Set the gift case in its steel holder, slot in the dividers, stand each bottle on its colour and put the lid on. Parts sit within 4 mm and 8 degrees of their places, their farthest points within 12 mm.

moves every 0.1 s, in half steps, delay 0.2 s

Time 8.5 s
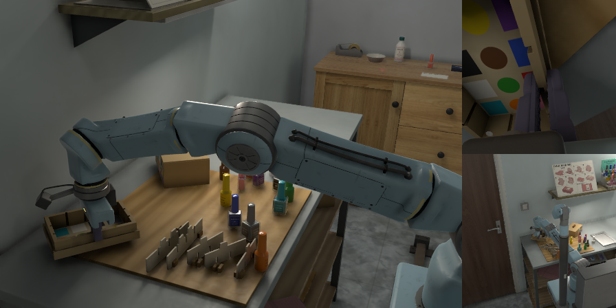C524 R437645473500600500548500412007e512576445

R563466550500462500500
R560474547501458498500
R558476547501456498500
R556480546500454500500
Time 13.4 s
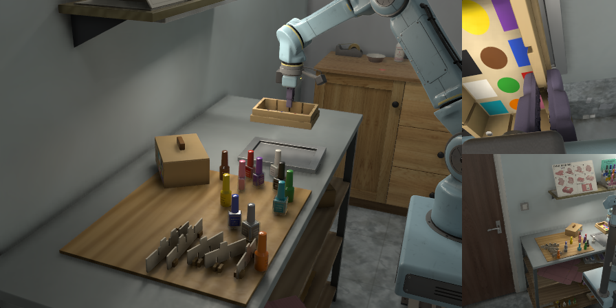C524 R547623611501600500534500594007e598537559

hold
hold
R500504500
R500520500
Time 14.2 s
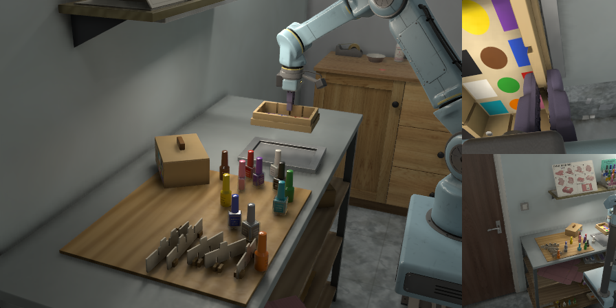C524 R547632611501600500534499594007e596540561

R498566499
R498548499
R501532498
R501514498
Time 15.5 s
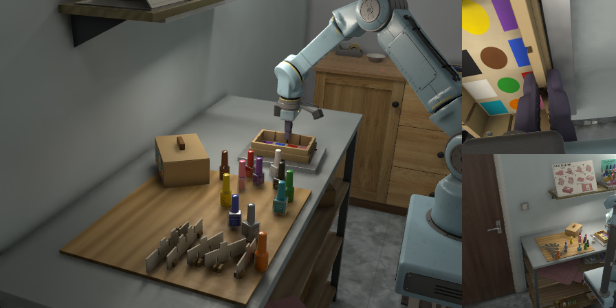C524 R547650610501600500534500594007e592548566

R502510501
R500508500
R500506500
R500504500
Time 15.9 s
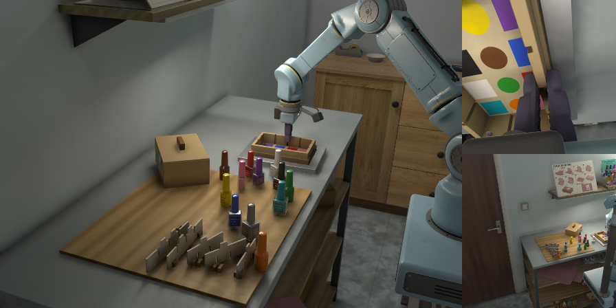C524 R547652610501600500534500594007e591549567

hold
hold
R500502500500500500510
R500500500500500500507
hold
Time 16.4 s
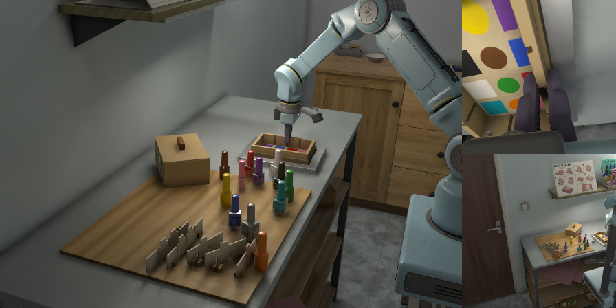C524 R547652610500600500534500594014e591549567

hold
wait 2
R499472498
R496444493
R484426469500498500500
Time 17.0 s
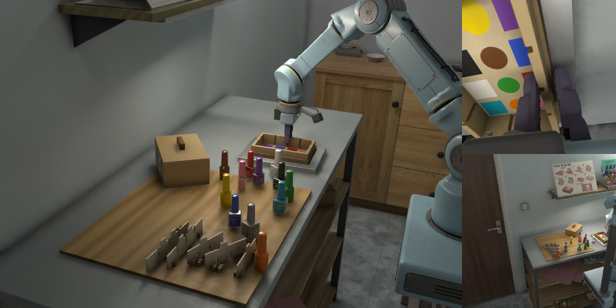C524 R547651610501600500534500594015e592548566

R468428442500492500500
R455442415500486500500
R448460401498482499497
R444478395498478499500
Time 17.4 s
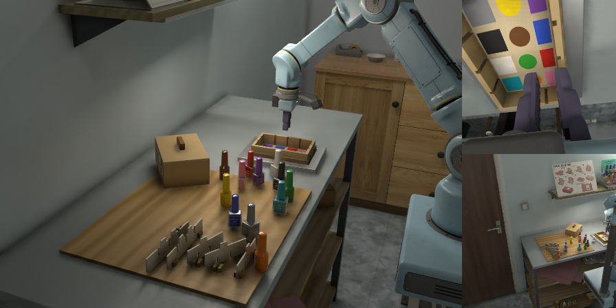C524 R542637601500600501530499595015e592538556

R442488393500474500500
R444494395500470500500
R446500396500468500500
R446500396500466500500
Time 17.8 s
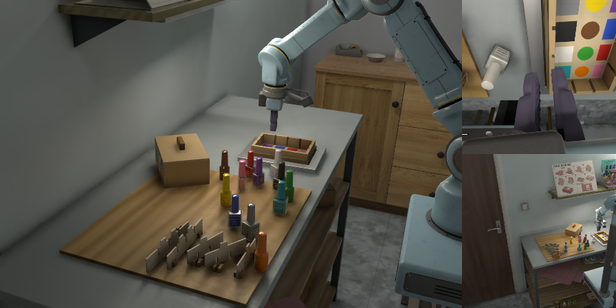C524 R529632576501600500510500600012e587534546

R446500396500464500500e473502470
R443500397500462500500
R445500400500460500500
R445500398500460500500
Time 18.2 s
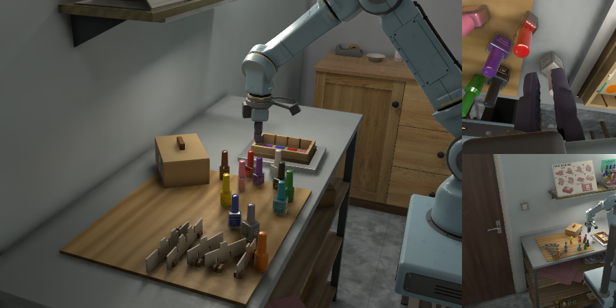C524 R519632556501600501486499599012e581534538

R448500396498460499500
R446500396498460499500
R445500398500462500500
R445502398500462500500
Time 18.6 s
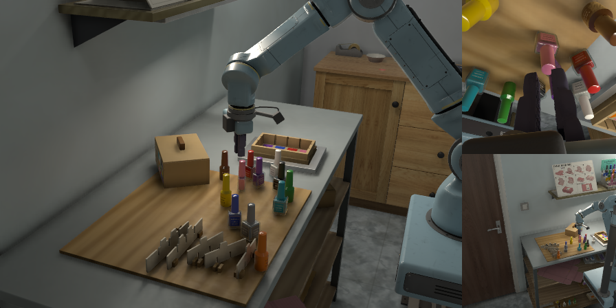C524 R505632531501600500454500589012e573537531

R446500396500462500500
R445500398499462502500
R445500398499464502500
R446502396500468500500
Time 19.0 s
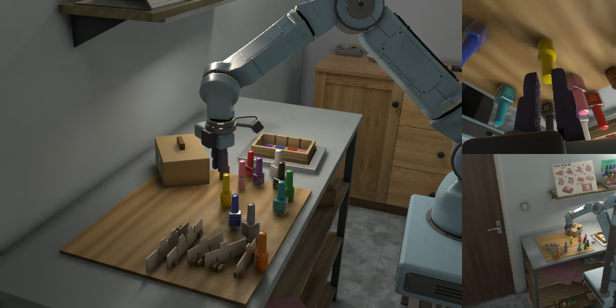C524 R493632509500600501431500572012e563543521

R444504393500472500500
R444510395500474500500
R445516398500476500500
R450526403500482500500
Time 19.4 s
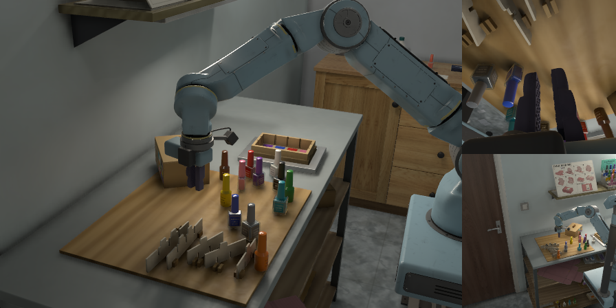C524 R481633486501600501416500555012e553552509

R455532413499486502500
R468538442499492502500
R483538470
R494524492
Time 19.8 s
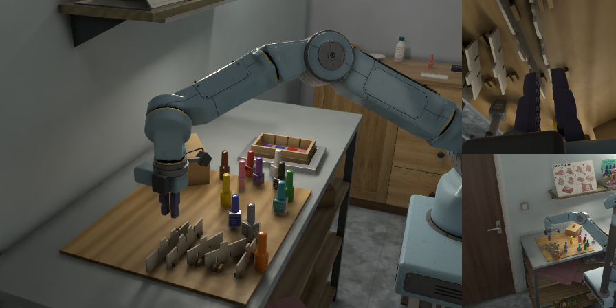C524 R472638469500600501411500545012e544566496

R499508498
hold
hold
R500512500
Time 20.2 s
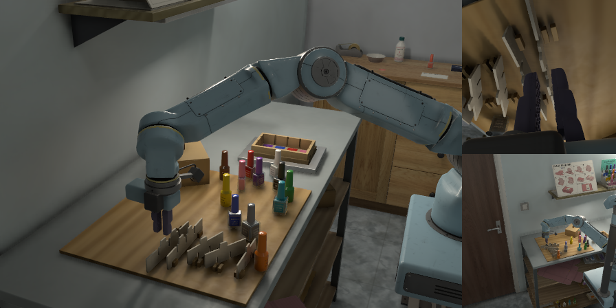C524 R471642467500600501411500545012e543568495

R499524498
R499534498
R498534499500498500500
R498526501
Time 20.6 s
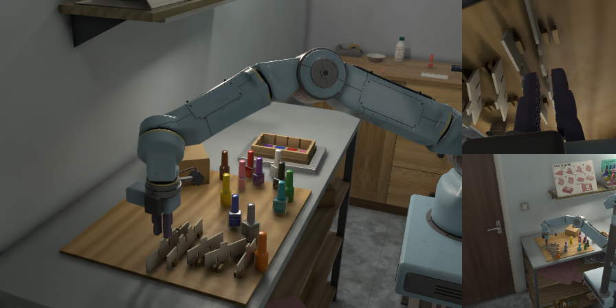C524 R471647467500600501411500545012e542570495

R497516503
R498504501
hold
hold
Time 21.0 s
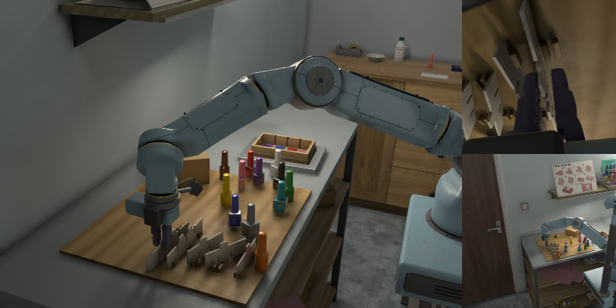C524 R470651467500600501410500545012e541573495

R500500500500500500488
hold
hold
hold
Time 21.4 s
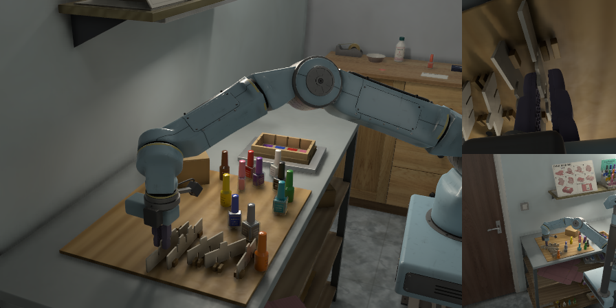C524 R470651467500600501410500545002e541573495

hold
hold
R500474500
R501444502e510474509
R511414520500502500500
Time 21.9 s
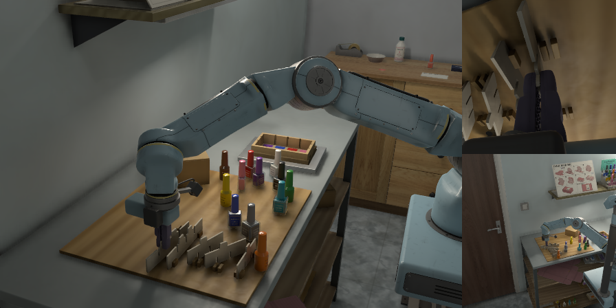C524 R470647467500600501410500544002e542572495

R521406545500506500500
R535418570500512500500
R545440591500516500500
R552464604501522498500
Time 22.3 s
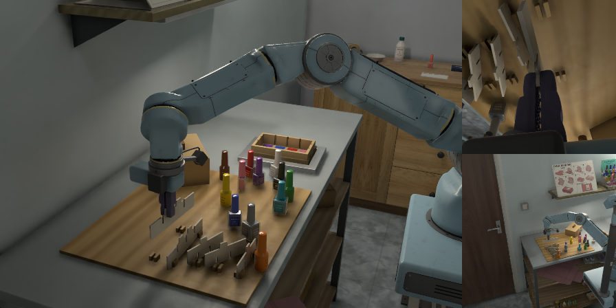C524 R475631476500600501413499549002e548558502

R554478606501526498500
R552490604500530500500
R552496604500532500500
R554498606500534500500
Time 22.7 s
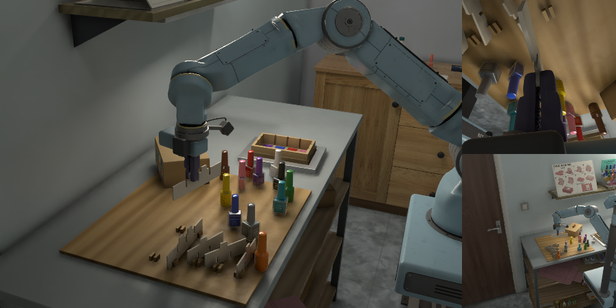C524 R487625501500600501425499567002e560545515

R554500606500536500500
R552500604501540498500
R552500604501540498500
R550500603500540500500
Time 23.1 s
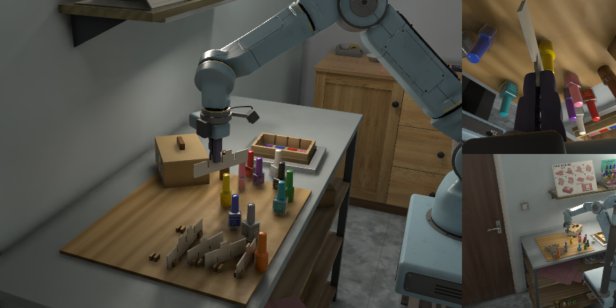C524 R499625524500600501447500585002e570537525

R551500601500542500500
R551500601500542500500e537488539
R551502601500540500500
R552500604500540500500
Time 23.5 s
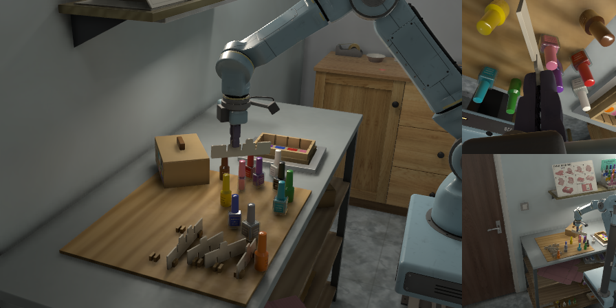C524 R510625546500600500476500597002e578534533

R551500601501538498500
R552502604501536498500
R552502606500534500500
R554504606502534501500
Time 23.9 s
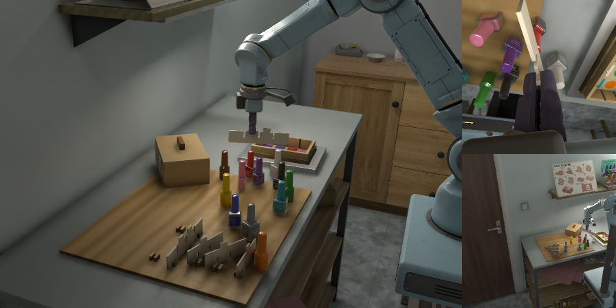C524 R522626568501600500504500600002e584533540

R552508604502530501500
R554514606500528500500
R554522606500524500500
R547540594500518500500
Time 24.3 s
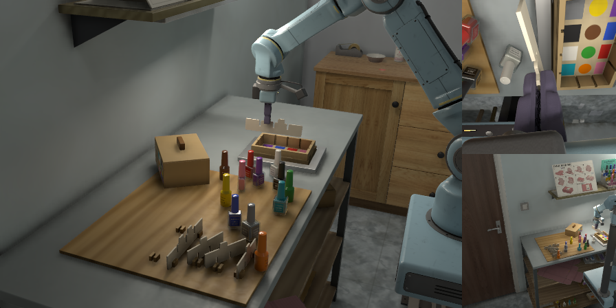C524 R532627588501600500524499597002e589535549

R537552577500512500500
R524552550
R512544524502502501500
R504526507
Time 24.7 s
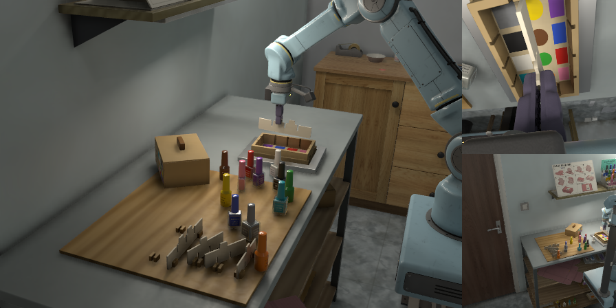C524 R540638605501600500533500594002e590542559

hold
R501500498
hold
hold
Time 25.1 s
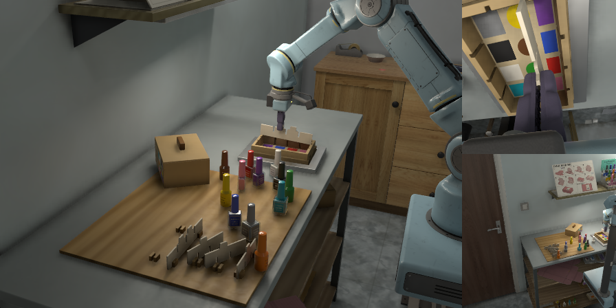C524 R540640606500600501534499594002e590543561

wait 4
R498496499
R498494499498500499500
R500496500498502493500
R503498503497502489500
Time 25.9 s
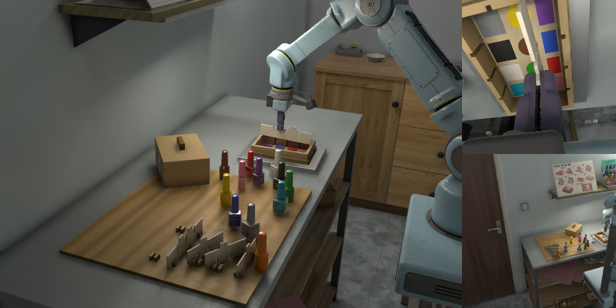C524 R540640605501600501534499594002e590543560

R500500500496500491500
hold
hold
hold
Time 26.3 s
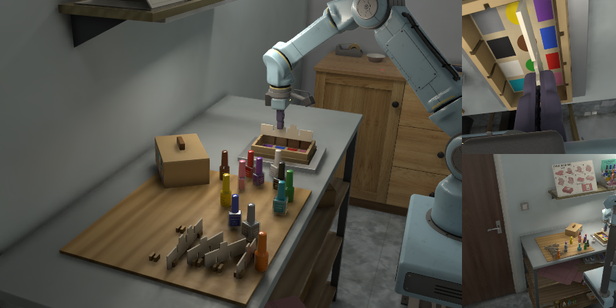C524 R540639606506600498534499594002e588545561

R500502500
R502504501
R502506501
R500508500
R500512500
